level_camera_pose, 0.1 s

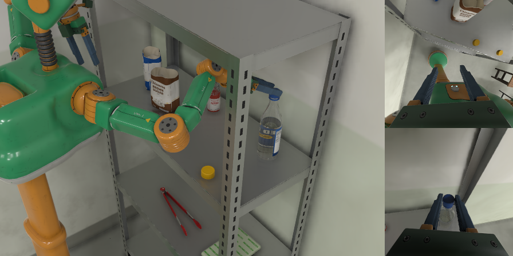R 225 633 1028, 81 48 34, 39 -1 -92, 30. L -330 625 1190, 24 97 -5, 84 -24 -49, 56. Camera 1908, 0 60 80, 100 1 0
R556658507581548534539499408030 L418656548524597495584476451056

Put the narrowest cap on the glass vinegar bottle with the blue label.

R556658507581548534539499408000
